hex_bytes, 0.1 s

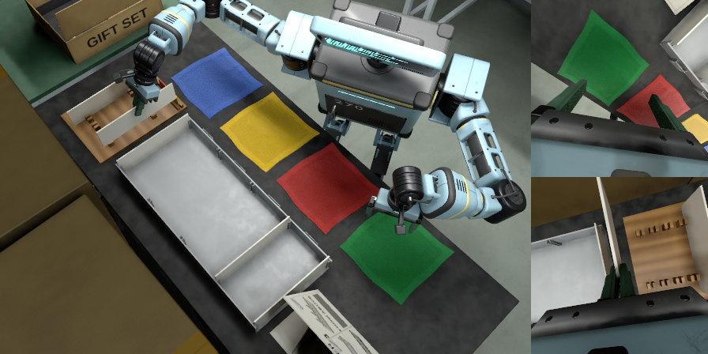R -415 1305 993, -34 90 -29, -66 -1 75, 5. L 339 1272 588, 0 100 0, -93 0 36, 110. Base. Camera 1479, 0 87 50, 100 0 0

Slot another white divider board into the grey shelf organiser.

7F56EE7FB800800800FFF800800800800800800000800800800
